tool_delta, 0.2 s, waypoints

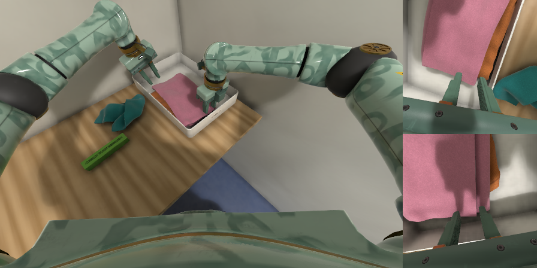R 32 441 379, -7 100 3, 73 3 69, 34. L -193 383 482, 21 97 12, -71 24 -66, 30. Base. Camera 484, 0 87 50, 100 0 0

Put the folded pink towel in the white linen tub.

R498504510502500500500 L500500500 B500500500
